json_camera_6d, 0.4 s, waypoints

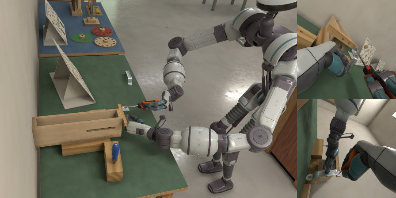R -12 39 1497, -94 17 -28, 31 15 -94, 36, tips 19 29 152, 29 84 154, 6 86 154. L -104 102 1500, -34 -38 86, 94 -10 32, 2, tips 21 -45 153, 29 -67 154, 6 -67 155. Base. Camera 1888, 13 -79 -60
{"right": {"position": [-0.012, 0.039, 1.497], "rotation": [0.116, 0.975, 0.191, 0.308, 0.147, -0.940], "gripper": 0.036, "thumb": [0.019, 0.029, 0.152], "index": [0.029, 0.084, 0.154], "middle": [0.006, 0.086, 0.154]}, "left": {"position": [-0.104, 0.102, 1.500], "rotation": [0.040, -0.921, -0.388, 0.941, -0.095, 0.324], "gripper": 0.002, "thumb": [0.021, -0.045, 0.153], "index": [0.029, -0.067, 0.154], "middle": [0.006, -0.067, 0.155]}, "base": [0.000, 0.000, 0.000]}

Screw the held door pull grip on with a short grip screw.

{"right": {"position": [-0.024, 0.038, 1.493], "rotation": [0.120, 0.976, 0.179, 0.307, 0.135, -0.942], "gripper": 0.021, "thumb": [0.024, 0.068, 0.140], "index": [0.029, 0.059, 0.146], "middle": [0.006, 0.073, 0.149]}, "left": {"position": [-0.105, 0.103, 1.501], "rotation": [0.039, -0.921, -0.388, 0.941, -0.096, 0.323], "gripper": 0.000, "thumb": [0.024, -0.068, 0.144], "index": [0.029, -0.052, 0.148], "middle": [0.006, -0.059, 0.150]}, "base": [0.000, 0.000, 0.000]}
